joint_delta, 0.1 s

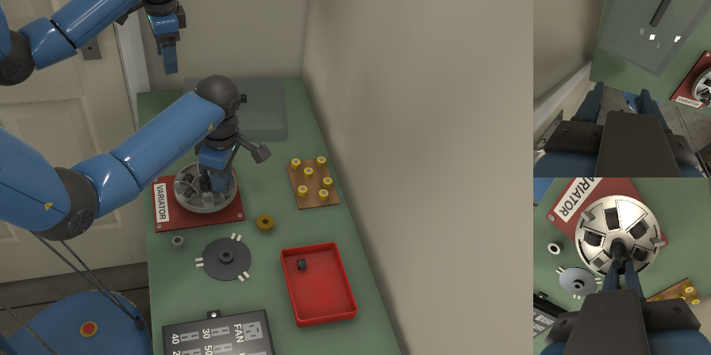R joints -33 17 75 0 -91 -109, 465 33 70, 0 0 -100, 61 79 0, 14. L joints 18 4 109 0 -112 -18, 430 330 162, 0 0 -100, 0 -100 0, 60. Torso joints 845. Base. Camera 295 -640 908, 24 60 -76, 94 -33 3

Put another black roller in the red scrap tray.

R509496548500457509486 B500500500
